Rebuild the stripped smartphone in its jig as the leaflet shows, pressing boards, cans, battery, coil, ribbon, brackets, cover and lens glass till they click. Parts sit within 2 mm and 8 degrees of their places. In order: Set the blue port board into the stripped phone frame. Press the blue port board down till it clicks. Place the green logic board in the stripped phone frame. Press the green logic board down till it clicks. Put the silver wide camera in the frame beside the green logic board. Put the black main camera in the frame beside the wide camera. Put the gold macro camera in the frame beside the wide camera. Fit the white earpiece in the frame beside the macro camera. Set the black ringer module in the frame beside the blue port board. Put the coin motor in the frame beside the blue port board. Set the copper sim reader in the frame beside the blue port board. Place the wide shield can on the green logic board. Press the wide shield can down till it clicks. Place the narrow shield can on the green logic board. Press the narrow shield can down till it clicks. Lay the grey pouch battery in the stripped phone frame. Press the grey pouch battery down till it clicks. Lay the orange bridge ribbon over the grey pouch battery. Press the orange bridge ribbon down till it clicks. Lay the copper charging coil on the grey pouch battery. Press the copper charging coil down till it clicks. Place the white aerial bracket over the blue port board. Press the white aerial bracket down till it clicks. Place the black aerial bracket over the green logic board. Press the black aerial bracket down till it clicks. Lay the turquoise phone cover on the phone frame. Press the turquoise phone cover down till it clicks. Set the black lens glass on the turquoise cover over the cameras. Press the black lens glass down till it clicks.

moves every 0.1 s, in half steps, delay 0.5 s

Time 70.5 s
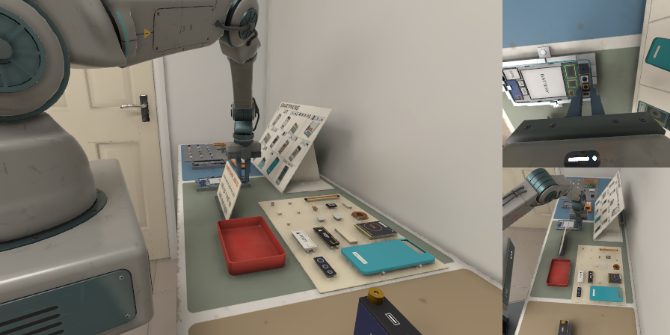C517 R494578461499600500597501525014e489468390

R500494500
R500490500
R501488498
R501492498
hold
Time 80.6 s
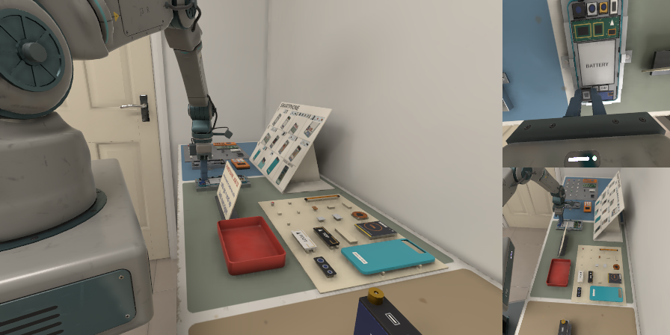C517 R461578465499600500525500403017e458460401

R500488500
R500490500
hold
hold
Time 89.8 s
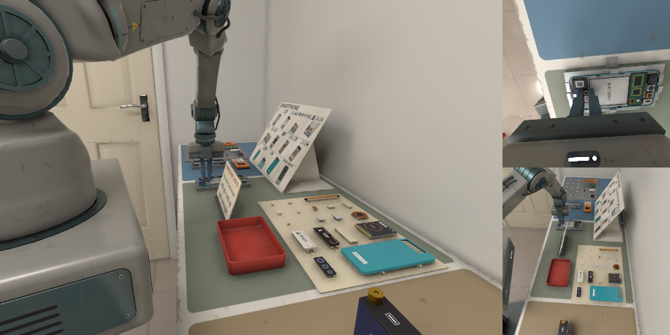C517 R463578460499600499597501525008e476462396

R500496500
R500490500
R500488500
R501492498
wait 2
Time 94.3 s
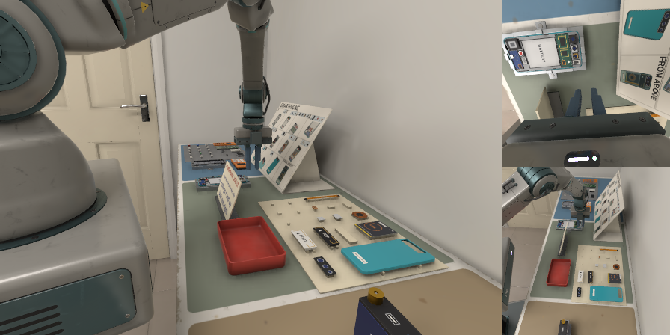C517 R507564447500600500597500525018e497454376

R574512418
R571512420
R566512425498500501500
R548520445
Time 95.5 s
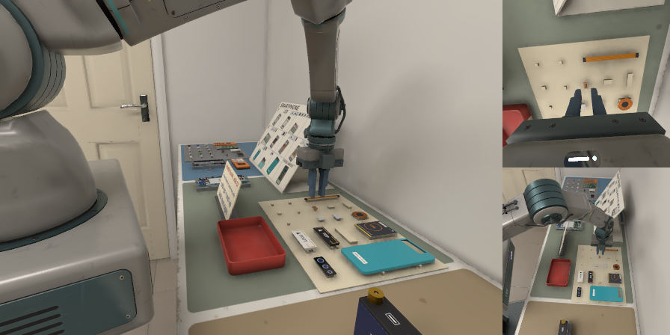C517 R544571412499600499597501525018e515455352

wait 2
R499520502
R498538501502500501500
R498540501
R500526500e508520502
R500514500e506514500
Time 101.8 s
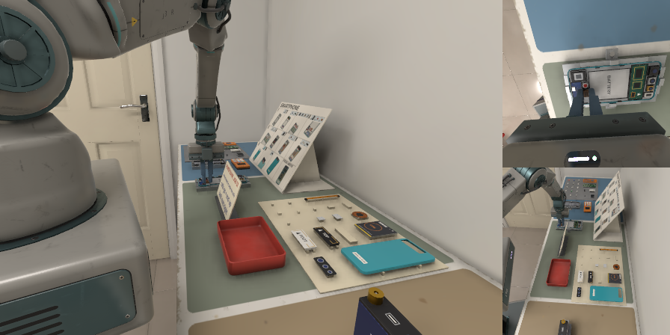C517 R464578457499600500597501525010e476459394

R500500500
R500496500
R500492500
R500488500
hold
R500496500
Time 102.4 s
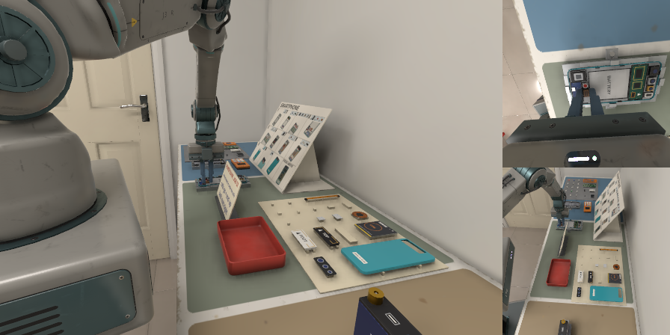C517 R464578457500600499597500525013e476460394

hold
hold
R509474496
R524450496500504500500
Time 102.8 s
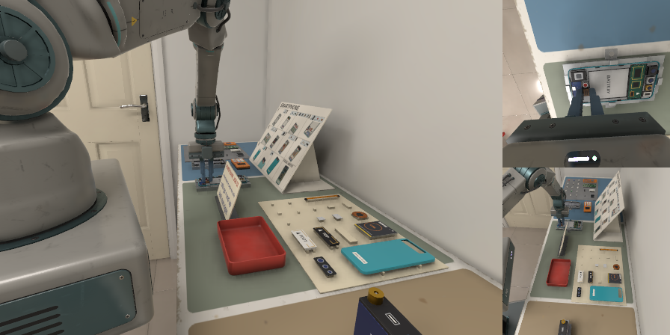C517 R464577457500600499597500525013e476459394

R556448492502522501500
R586464488502540501520e537480469
R606474485500544500500e544488466
R610476482500540500500
R609478473500538500500
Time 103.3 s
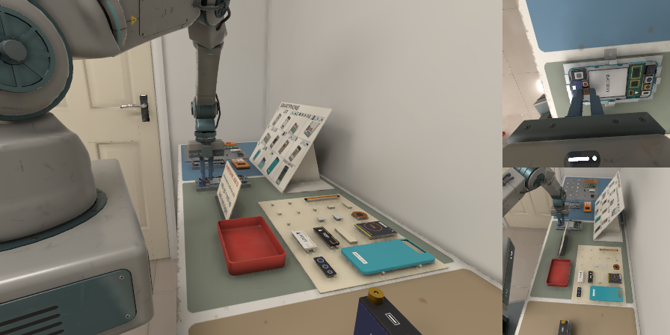C517 R465575457500600499597500525013e476457393

R607482463500538500500
R603490449500546500500
R597498439500554500500
R589504431500556500500
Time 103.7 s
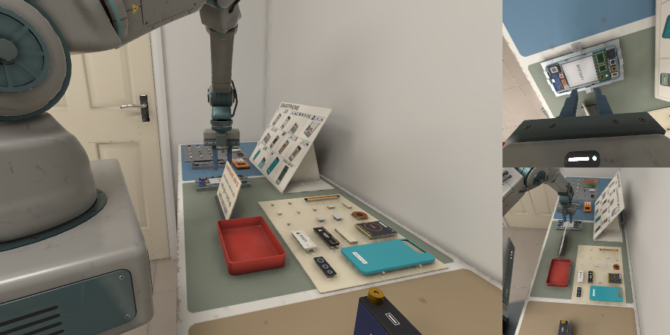C517 R483566454500600500600500499033e485452385

R586506426500554500500
R584508421498550499500
R584510421498546499500
R584510421500546500500
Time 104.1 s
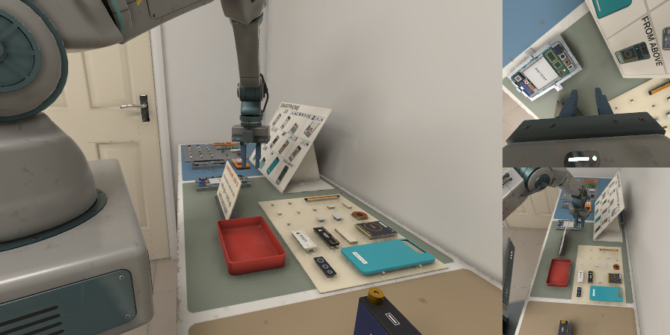C517 R503563447500600500596500473033e491450379

R585508422500546500500e537500456
R584508421500544500500
R584510421500544500500
R581510422500544500500
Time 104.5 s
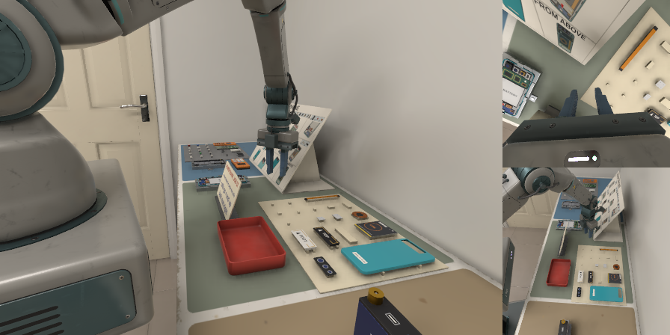C517 R521564432500600500578500438033e497447371

R576510427500542500500
R555518449500530500500
R531524471500516500500
R511524491
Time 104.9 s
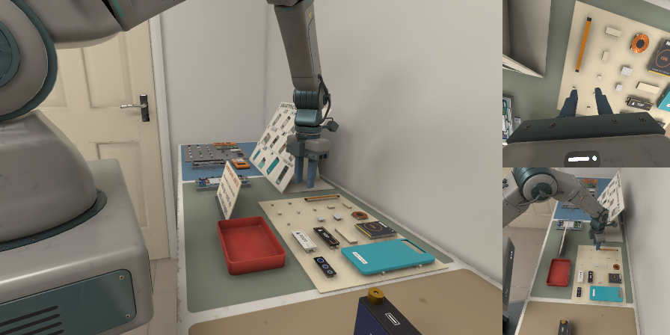C517 R539566415499600500554500416033e504447362

R503516497
hold
hold
hold
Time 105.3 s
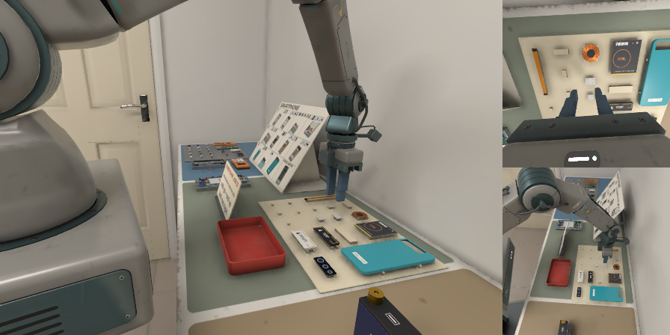C517 R555569400499600500526500404033e511450356

R500500500
hold
hold
hold
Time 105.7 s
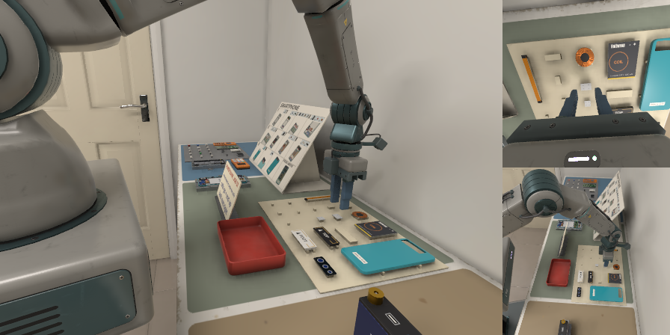C517 R555572400499600500525500403033e512451356

R500520500500502500500
R500540500
R500540500
R499526502
R500514500
R500508500
R500504500
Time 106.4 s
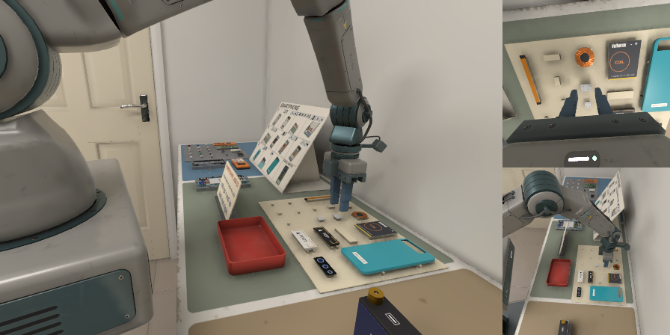C517 R555576400499600500524500403033e513454357

hold
R500500500500500500489
hold
hold
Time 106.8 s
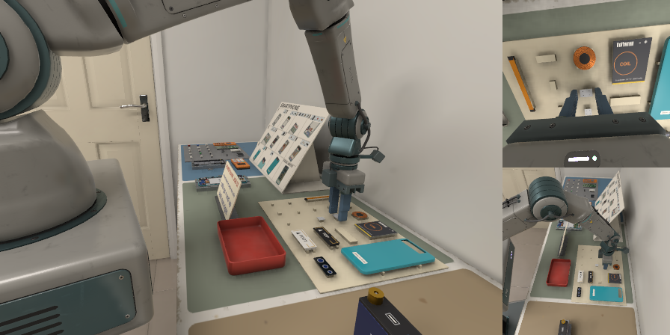C517 R555580400499600500524500403033e513457358

hold
hold
hold
R495470503
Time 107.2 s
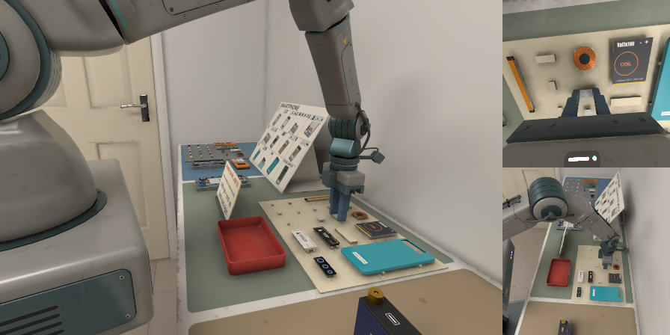C517 R555581400499600500524500403023e513457358

R488444513
R463440538
R438456562
R423468577
R420474580e456482542
R418480579e457490542
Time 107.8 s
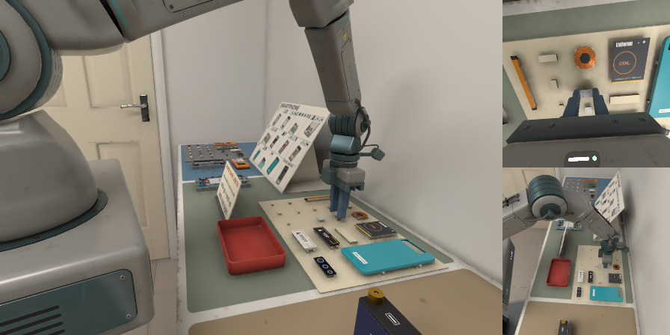C517 R555575401499600500524500403023e512453358

R420482582e455492544
R419486584e454498548
R420492582e454504548
R418498579500498500500e454510548
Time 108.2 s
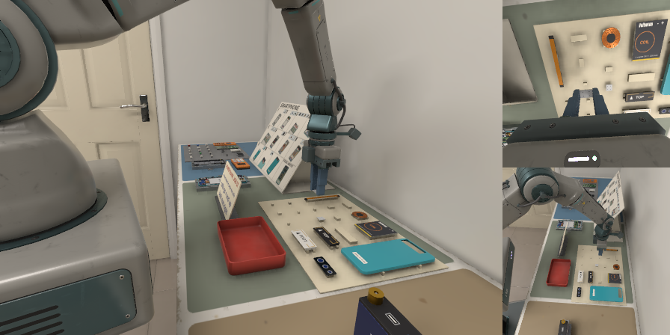C517 R540567415499600500525500403023e502447365

R418500581e454516548
R418506581e456522548
R420512582
R420516582
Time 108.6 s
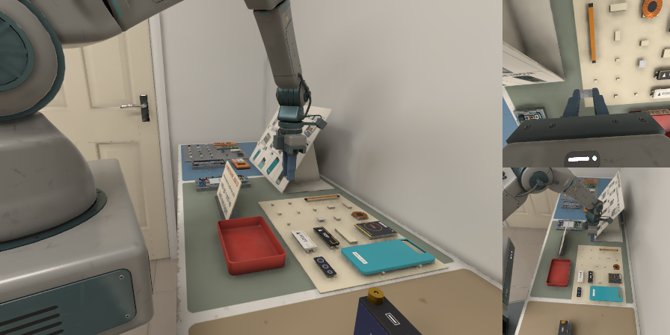C517 R523564433499600499525500403023e493447375

R418518579
R421518578
R426520573
R449528552
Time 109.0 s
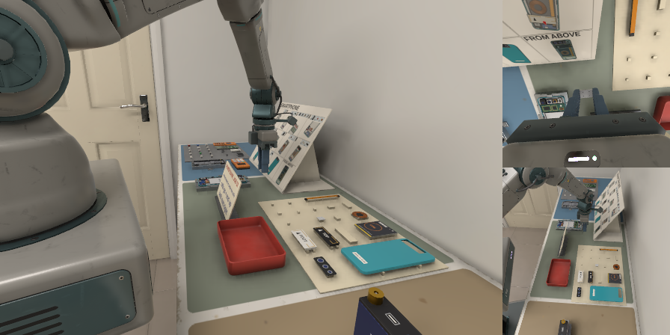C517 R508565448500600499525499403023e486450383

R471534530
R491528512
R497518503
R500508500
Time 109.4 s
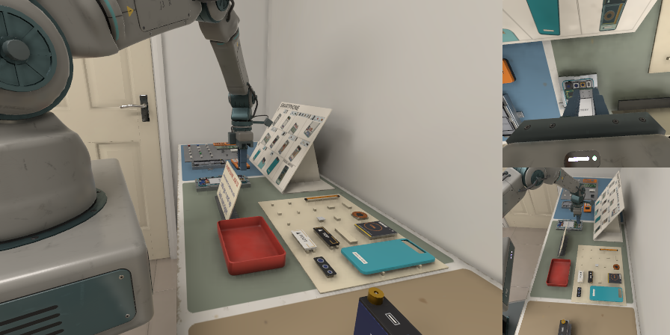C517 R492569465500600499525499403023e476458394

hold
hold
R501500498
hold
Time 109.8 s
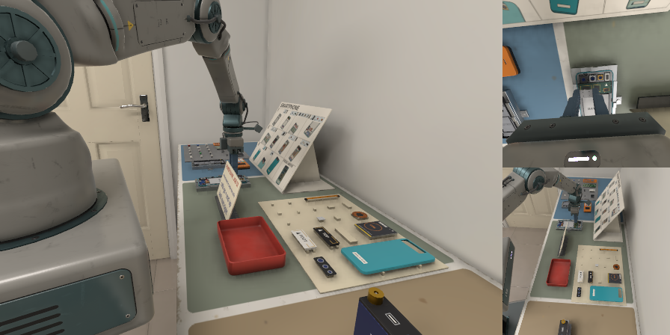C517 R486575471500600499525499403023e471467400

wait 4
R500504500
R500508500
R500510500
R500510500
R500508500
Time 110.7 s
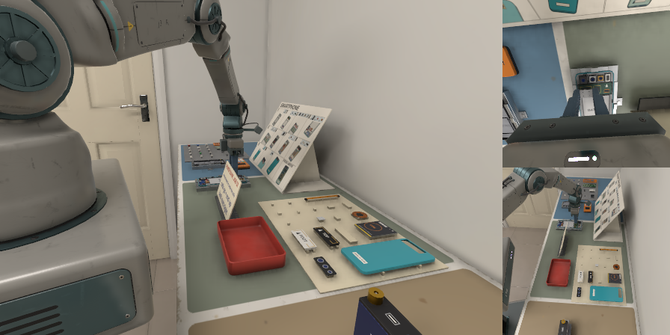C517 R486576470500600499525500403023e471467400

R500506500
hold
R500502500
hold
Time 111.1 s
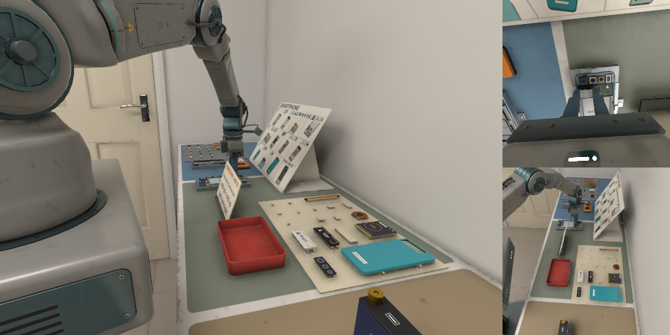C517 R486578470500600499525499403023e471469400

R500500500500500500503
hold
hold
R500496500
R500492500
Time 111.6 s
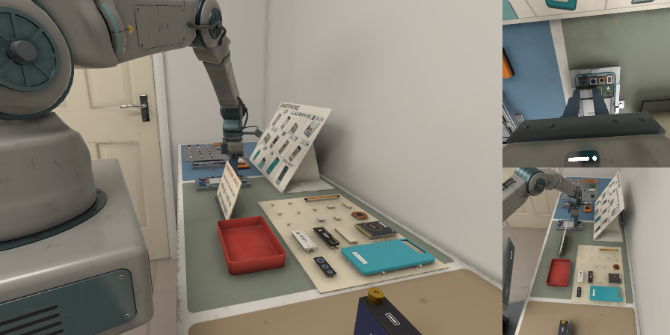C517 R486579471500600499525499403023e471470400

R501490498
R501492498
R500494500
hold
hold
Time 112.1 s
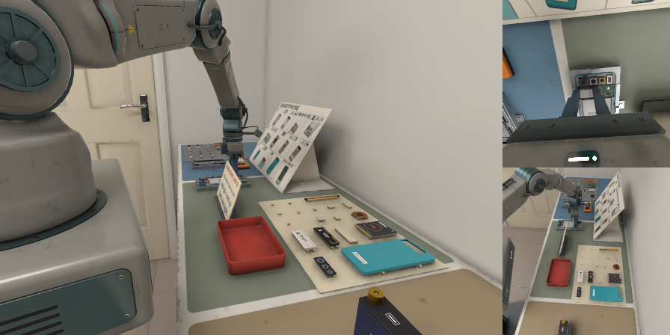C517 R486578471500600499525499403026e471469400

hold
R501500498500500500474
R501502498
hold
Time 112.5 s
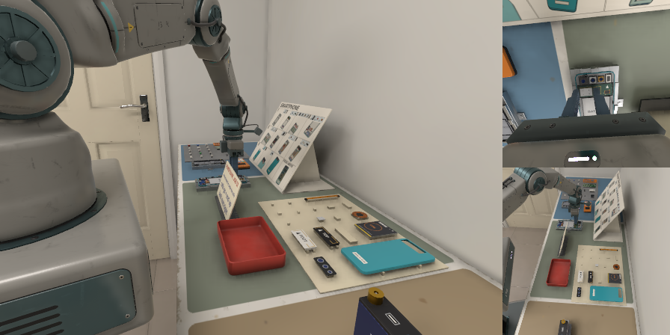C517 R486577471500600499525500403026e471468400

hold
R500504500
R500508500
R500514500
R500516500
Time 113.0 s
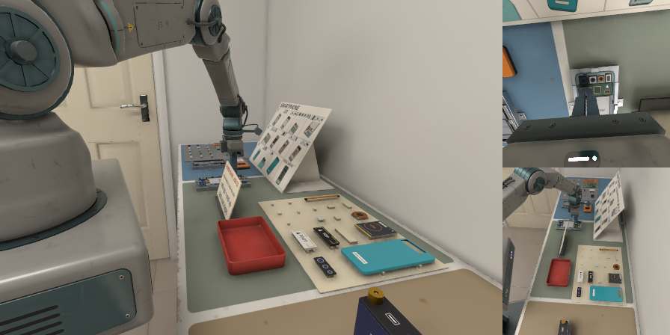C517 R486577470500600499525499403000e471468400

R500522500
R500528500
hold
R501528498
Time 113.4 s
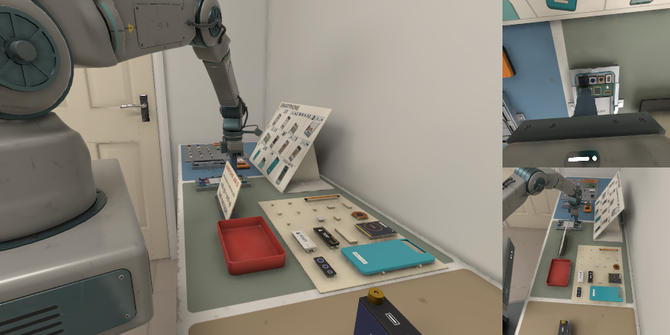C517 R486578470500600499525499403000e471469400

hold
hold
R501498498
R506472491
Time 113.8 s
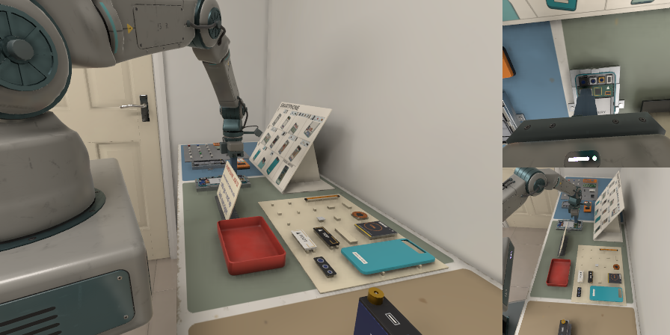C517 R486578471500600500525500403000e471470400

R527454468
R548446438502500501523
R563460422e547432449
R568472417
R569478415
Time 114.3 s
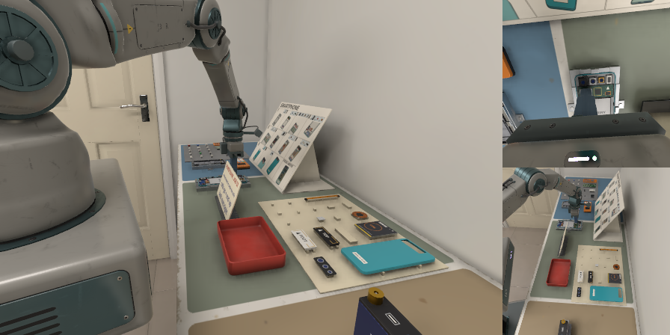C517 R486578470500600499525499403000e471468399

R569480413
R569484413
R569488413
R569492413
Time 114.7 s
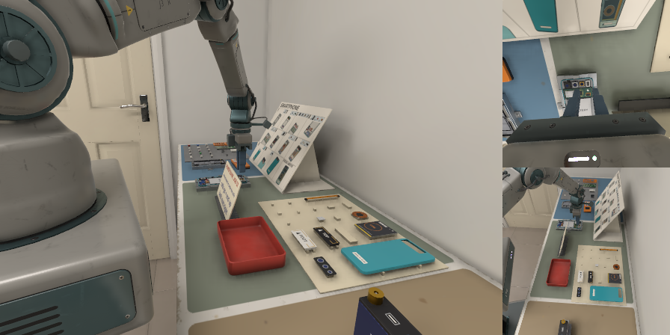C517 R494569460500600500525500403023e477456392

R571498414
R571502414
R569506415
R569510413
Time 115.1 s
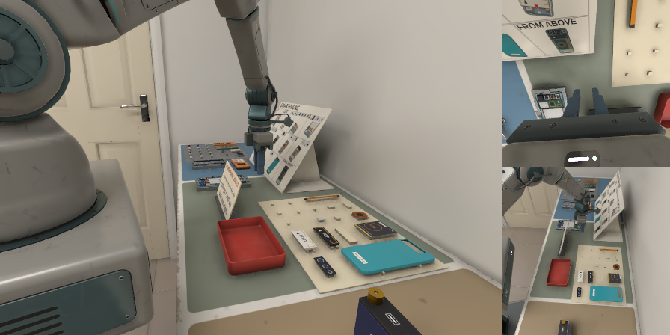C517 R509565442500600500525500403023e485447381

R569512413
R569514415498502499500e543504449
R563514422
R544520444
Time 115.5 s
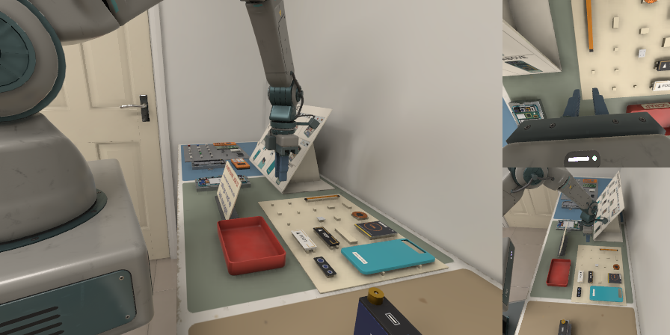C517 R525564421499600500525500403023e496441368

R525526467
R509526488
R503518497
R500508500
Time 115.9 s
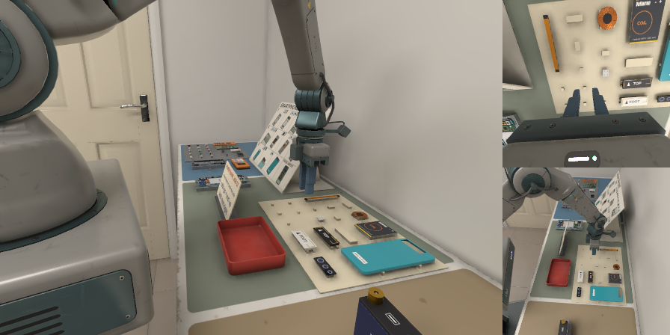C517 R539567403499600500525500403023e504442357

hold
hold
hold
hold
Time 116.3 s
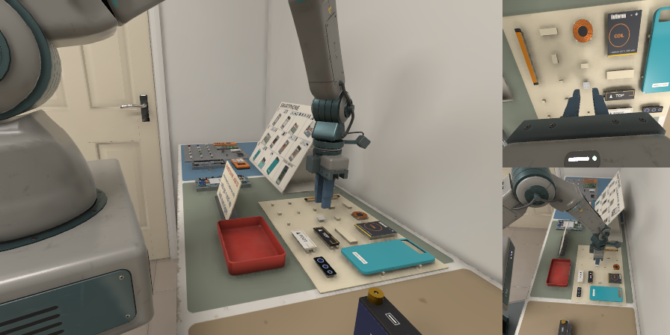C517 R544572397499600500524500403023e507445356

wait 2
R500520500
R500538500
R501538498
R501524498
R500514500
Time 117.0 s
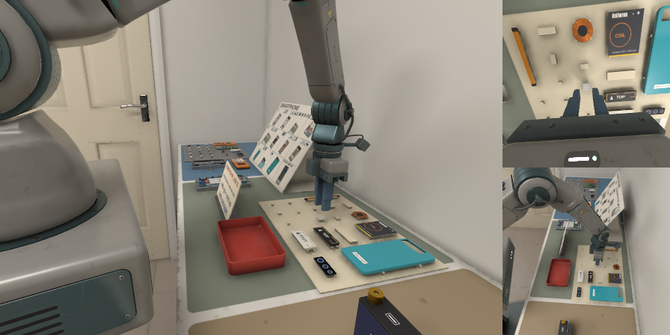C517 R544572397499600500525500403023e507445356

R502508501
R500504500
hold
hold
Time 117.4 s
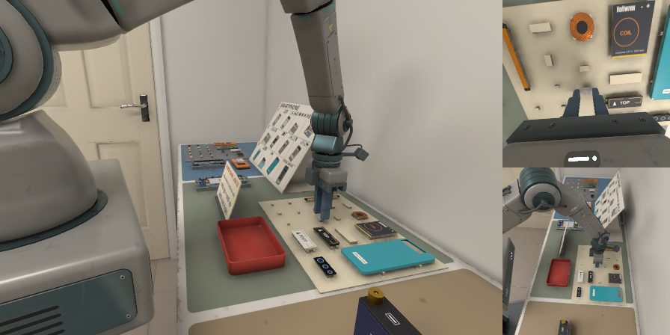C517 R544579397499600499525500403023e509449358

R500500500500500500490
hold
hold
hold
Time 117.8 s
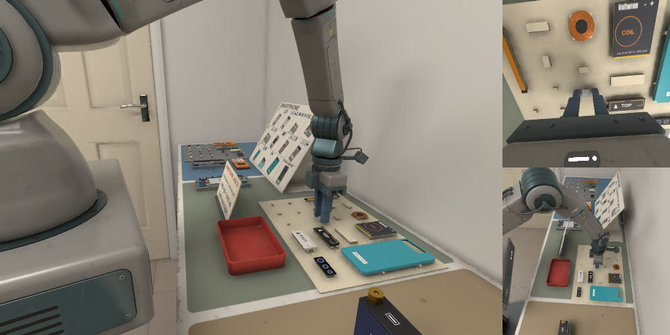C517 R544580397499600500525500403023e510451358

hold
hold
R497470503
R490444514
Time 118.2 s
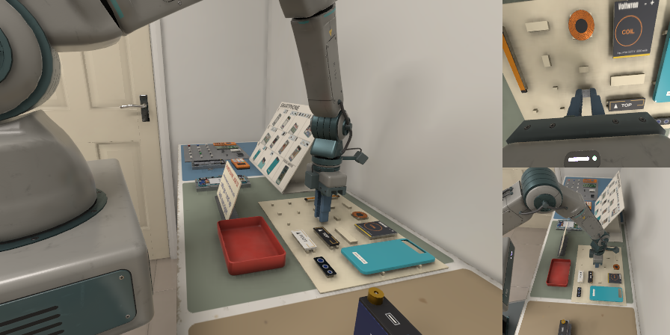C517 R544580397499600500525500403015e510451358

R466440541
R440456569
R427468586
R427474588
R427480588
R426484590
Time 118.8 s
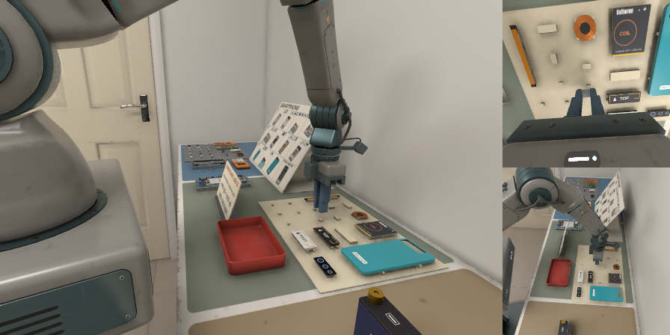C517 R543573399500600500524500403015e507447358

R424490589502498501500e459508545
R425496587e461514545
R425502587e460522549
R424506589e459528553
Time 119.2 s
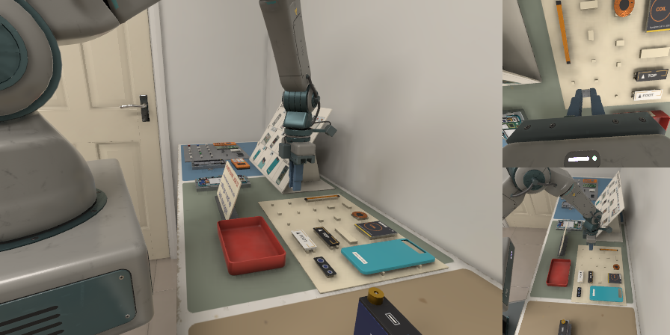C517 R528566416500600499525500403015e498442366

R424512589e459536553
R427516588e459542553
R427520586e457548553
R431520581e458550549
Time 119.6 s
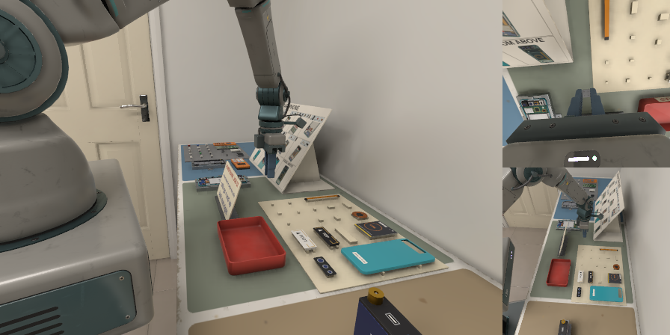C517 R510565437500600500525500403015e486445379

R449526559e471548538
R470532535
R490528514
R497520503
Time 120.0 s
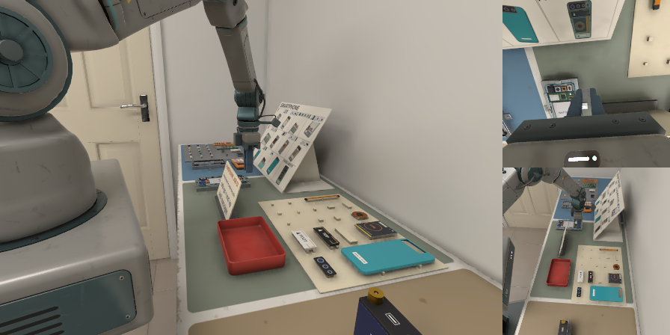C517 R497567454500600500525500403015e480451388

hold
hold
hold
hold
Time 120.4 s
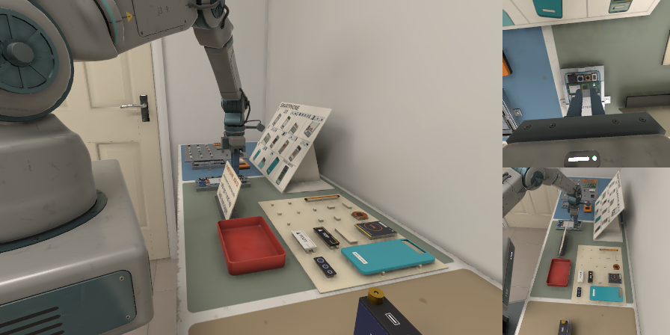C517 R487573465500600500525500403015e473461396

hold
hold
hold
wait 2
R500506500
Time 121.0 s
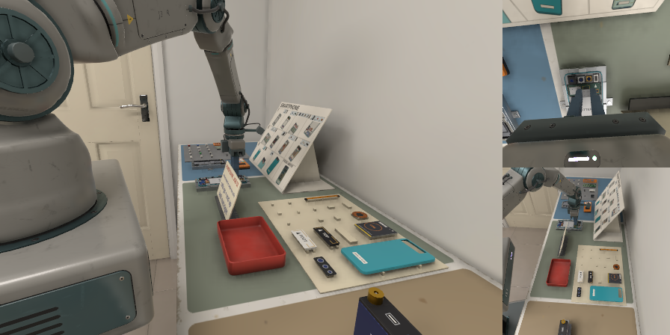C517 R487575465500600500525500403015e473463397

R500510500
R500510500
R500508500
R500506500
R500506500
R500504500
R501504498
R500502500
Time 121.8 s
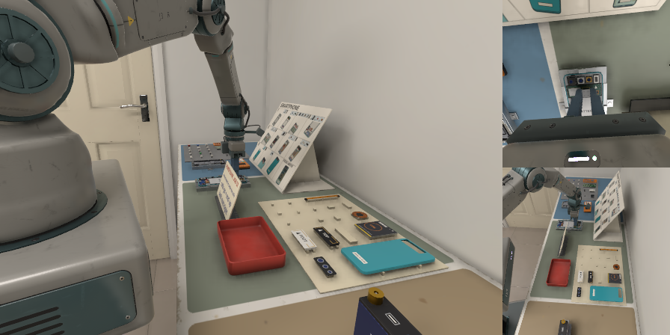C517 R487577465500600500525500403015e473464397

R500500500500498500503
hold
R500500500500500500500
R501498498
